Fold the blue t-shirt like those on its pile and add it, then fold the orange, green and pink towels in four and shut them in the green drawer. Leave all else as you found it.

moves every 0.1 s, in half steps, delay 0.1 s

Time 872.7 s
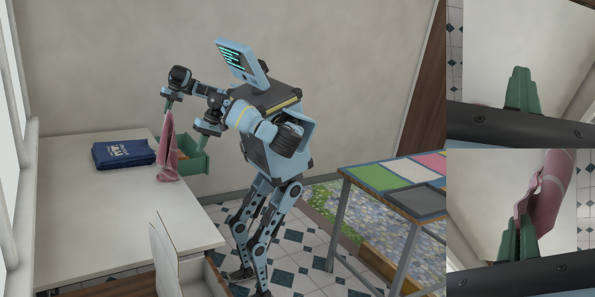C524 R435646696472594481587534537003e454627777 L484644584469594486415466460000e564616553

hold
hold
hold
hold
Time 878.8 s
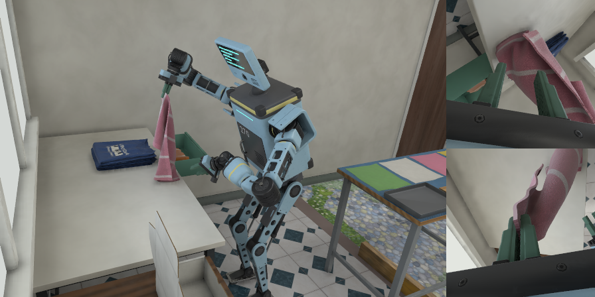C524 R432622691467592478584539537003e455609770 L474705656425552541436427475038e554678566

R493454486497498505500e508468484 L498486495527478495500
R493460486e512464488 L499492497527480495500
R493458486497500505500e511466485 L496490498529482500500
R492458485497500505500 L496488498530484503500
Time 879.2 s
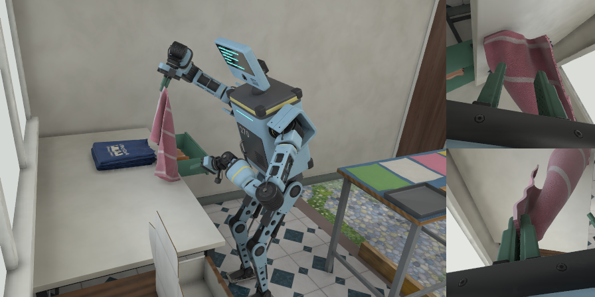C524 R431613688465591477583542537003e457603767 L474703655421547539439438451038e559685568

R492460485497500505500 L494486499531486504500
R490462484497500505500 L494488499531486504500
R491462482499500506500 L493488501531486504500
R491462482499500506500 L493488501531486504500e526530525
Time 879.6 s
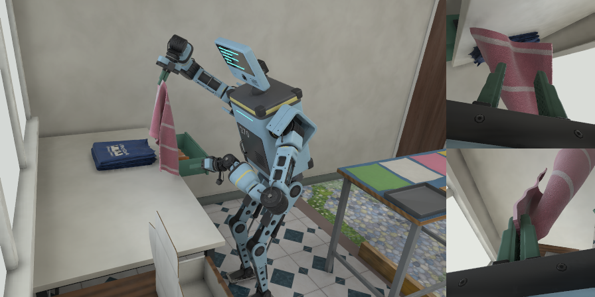C524 R429604684461589476582545536003e458598762 L473700655415536539447450431038e566692572

R489462481497500505500 L490488502531486504500
R487462481497500505500 L490490502531486504500
R488464479497500505500 L489490504531486504500
R490464480497500507500 L488488503531484504500
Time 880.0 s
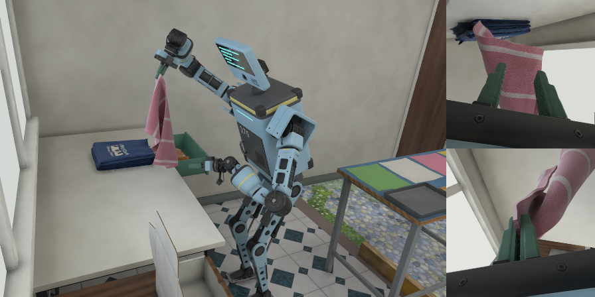C524 R426596680458587475580548535003e459594756 L471698656411525537456467416038e571699578

R490464480 L488490503531484504500
R488464479497502505500 L487490505531486504500
R488464479497502505500 L487490505530486503500
R489472481499500506500 L489492504523488502500
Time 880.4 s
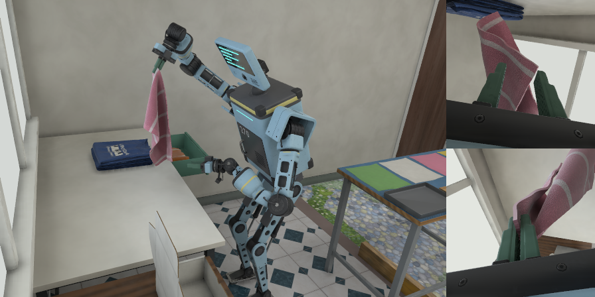C524 R424588676455585474578552534003e461590750 L468695657406514532466487407038e576708589

R493480488 L492494503516492503500
R496490494498500504500 L496498500510496502500
L500500500
hold
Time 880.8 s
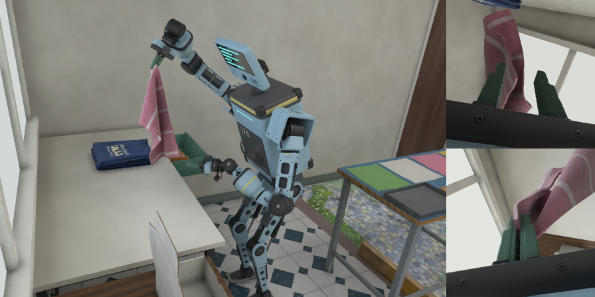C524 R422584673452584474577554534003e463587746 L466694657404509527473500404038e579712597

hold
hold
hold
hold
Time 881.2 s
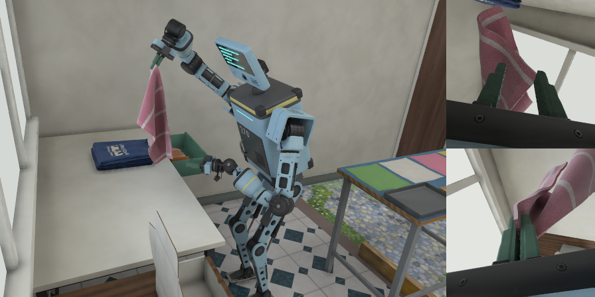C524 R422584673452584473577555533003e463587746 L466694657404508527473500404038e579712598

hold
hold
R500500500500500500500
hold
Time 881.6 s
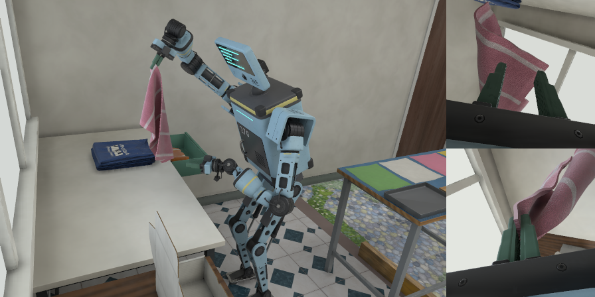C524 R422584673452584473577555533003e463587746 L467694657404508527473500404038e579712598

hold
hold
hold
hold
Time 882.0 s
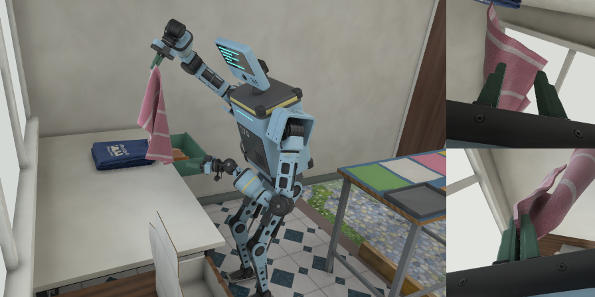C524 R422584673452584473577554533003e463587746 L467694657404508527473500404038e579712598

hold
hold
hold
hold
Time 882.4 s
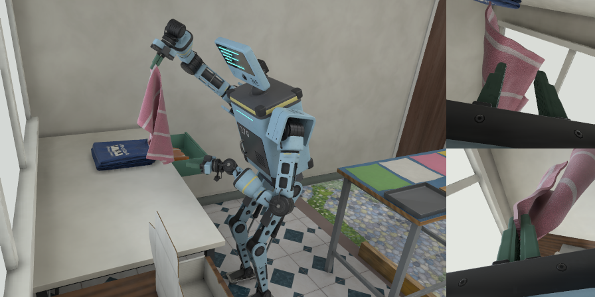C524 R422584673452584473577554533003e463587746 L467694657404508527473500404038e579712598

hold
hold
hold
hold
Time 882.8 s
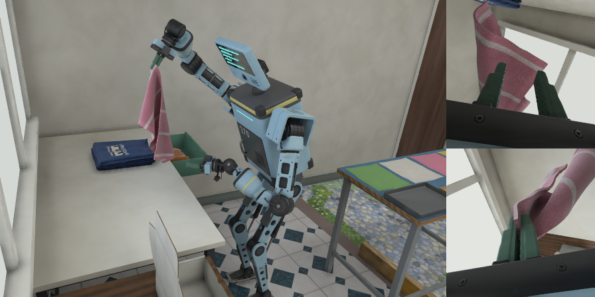C524 R422584673452584473577554533003e463587746 L467694657404508527473500404038e579712597

hold
hold
hold
hold
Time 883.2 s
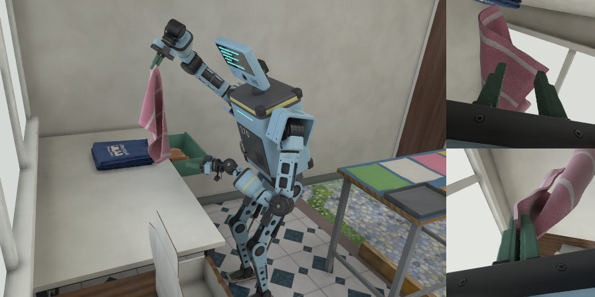C524 R422584673452584473577554533003e463587746 L467694657404508527473500404038e579712598

hold
hold
hold
hold
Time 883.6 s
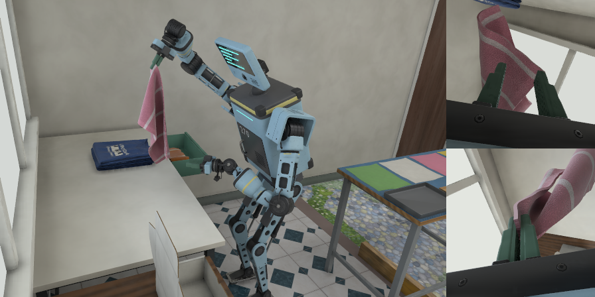C524 R422584673452584473577554533003e463587746 L467694657404508527473500404038e579712598

hold
hold
hold
hold
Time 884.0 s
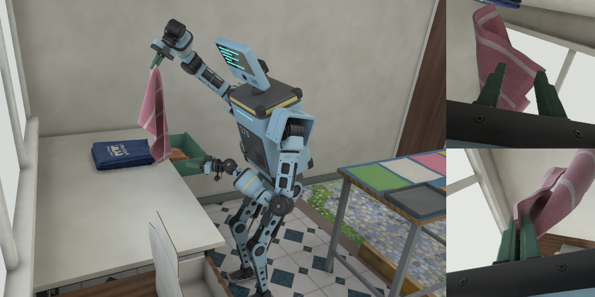C524 R422584673452584473577554533003e463587746 L467694657404508527473500404038e579712598

hold
hold
hold
hold
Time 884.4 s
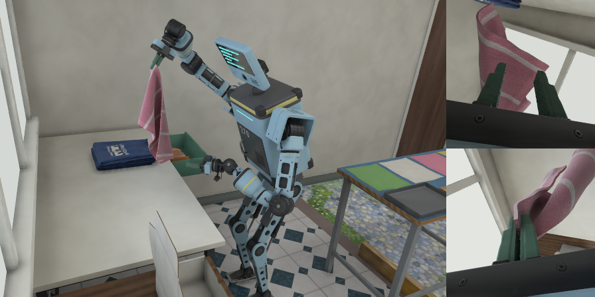C524 R422584673452584473577554533003e463587746 L467694657404508527473500404038e579712598

hold
hold
hold
hold
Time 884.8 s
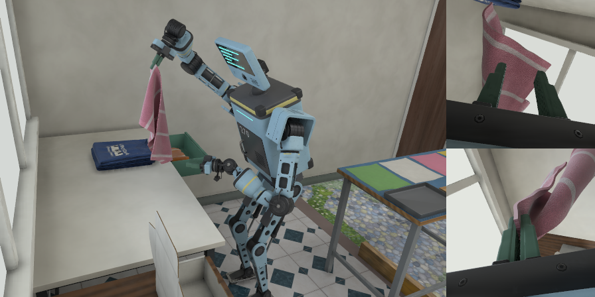C524 R422584673452584473577554533003e463587746 L467694657404508527473500404038e579712598

hold
hold
hold
hold
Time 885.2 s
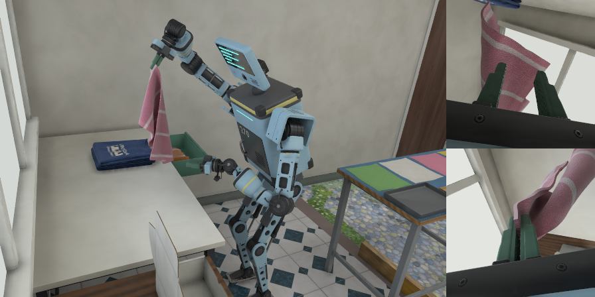C524 R422584673452584473577554533003e463587746 L467694657404508527473500404038e579712598

hold
hold
hold
hold
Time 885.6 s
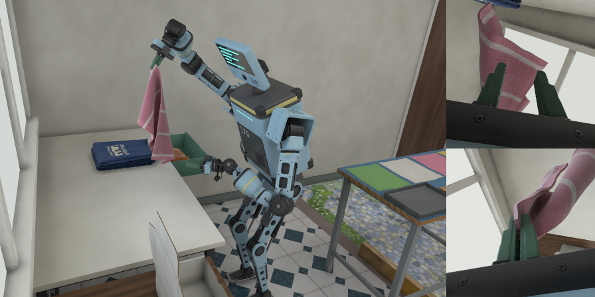C524 R422584673452584473577554533003e463587746 L467694657404508527473500404038e579712598

hold
hold
hold
hold
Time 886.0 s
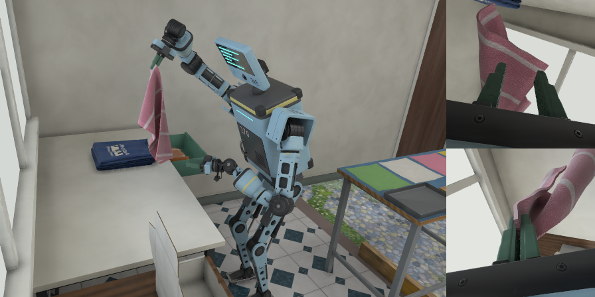C524 R422584673452584473577554533003e463587746 L467694657404508527473500404038e579712598

hold
hold
hold
hold
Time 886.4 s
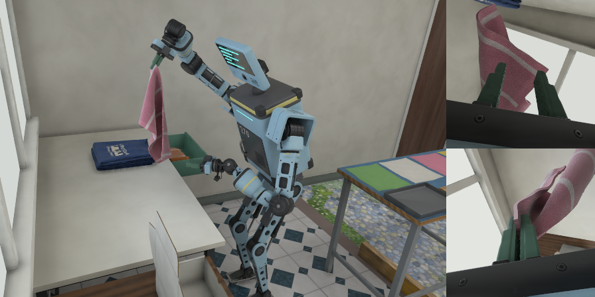C524 R422584673452584473577554533003e463587746 L467694657404508527473500404038e579712598

hold
hold
hold
hold
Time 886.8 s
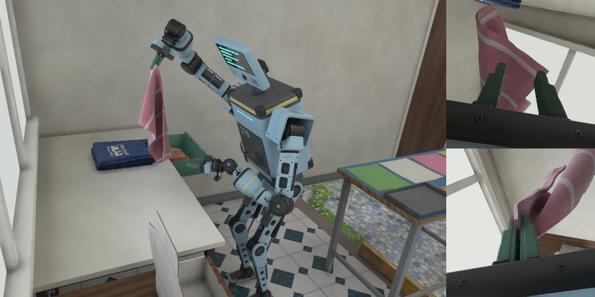C524 R422584673452584473577554533003e463587746 L467694657404508527473500404038e579712598

hold
hold
hold
hold
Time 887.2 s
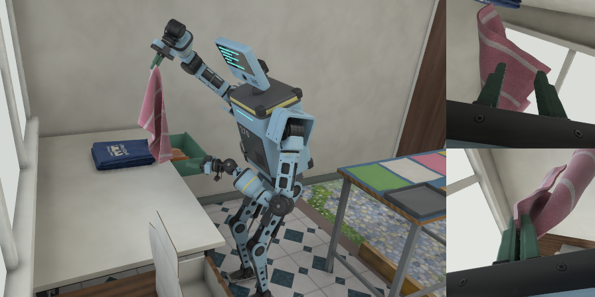C524 R422584673452584473577554533003e463587746 L467694657404508527473500404038e579712598

hold
hold
hold
hold
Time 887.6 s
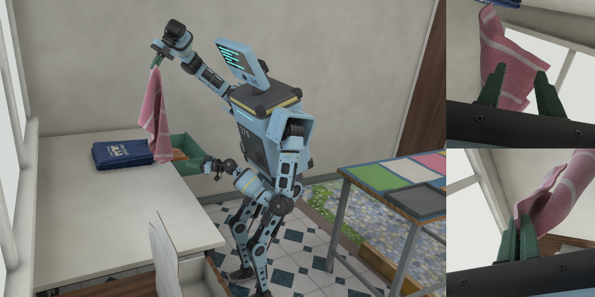C524 R422584673452584473577554533003e463587746 L467694657404508527473500404038e579712598

hold
hold
hold
hold
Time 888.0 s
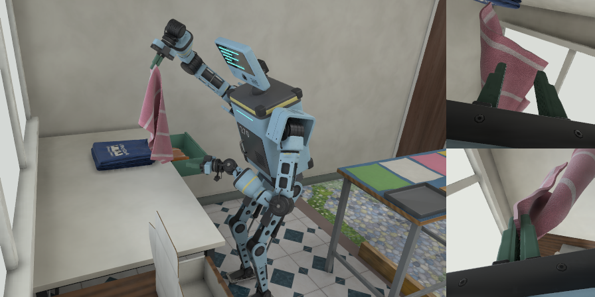C524 R422584673452584473577554533003e463587746 L467694657404508527473500404038e579712598

R498498499504496502500
R496498498505490504500
R495500496508484506500
R493502497512480508500e503496499
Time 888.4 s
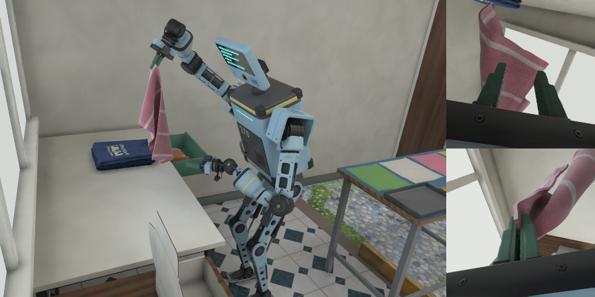C524 R422584673452584473574555539003e463587746 L467694657404508527473500404038e579712598

R493500497514478509500
R494498495514476509500
R494500495514476509500
R494502495514478509500
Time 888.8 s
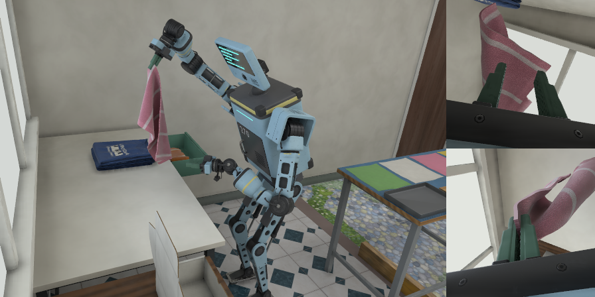C524 R420584672452584474563554556003e463587745 L467694657404508527473500404038e579712598

R493500497514478509500
R493500497514478509500
R493500497513478510500
R494500495513478510500
